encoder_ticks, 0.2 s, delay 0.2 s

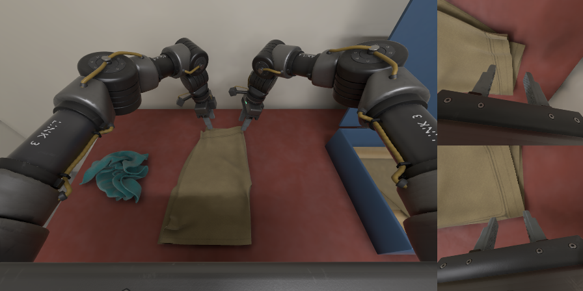R joints 95 10 -111 60 -64 22 49, 646 -104 66, -1 23 -97, 100 9 1, 47. L joints 91 -1 -104 44 -71 19 41, 656 32 68, 1 -23 -97, 99 -13 4, 52. Torso joints 696. Base. Head 0 52. Camera 125 0 577, 62 0 -79, 0 -100 0
3126,2159,789,2726,1315,2301,2607,47,3086,2032,870,2548,1244,2267,2516,52,696,0,0,2048,2047,2639

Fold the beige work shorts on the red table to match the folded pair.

3102,2124,781,2638,1324,2321,2619,47,3063,1987,857,2449,1241,2294,2558,52,696,0,0,2048,2047,2639
